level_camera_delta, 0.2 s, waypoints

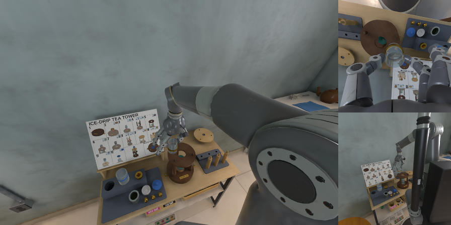R 20 498 426, -4 100 -1, -91 -4 -42, 46, tips 0 -36 176, 30 95 176, 0 34 178, -30 95 176. Base. Camera 810, 0 58 81, 100 0 0

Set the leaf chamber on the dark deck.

R542508513500508499485t500513497i500500500m500481495r500500500 B500500500
